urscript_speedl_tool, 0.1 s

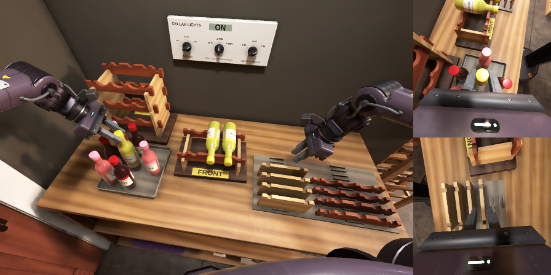R 309 546 373, -33 94 6, 17 0 98, 23. L -296 493 418, 58 81 3, 2 3 -100, 27. Base. Head -12 50. Camera 725, 0 77 64, 100 0 0

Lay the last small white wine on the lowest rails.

speedl(in_tool([-0.002, -0.004, -0.003, 0.00, 0.00, 0.00]), a=5) # right
rq_move(201) # right
speedl(in_tool([0.164, 0.037, -0.151, 0.36, 0.03, 0.40]), a=5) # left
rq_move(255) # left
set_base([0.000, 0.000, 0.00])
set_head([0.00, 0.00])
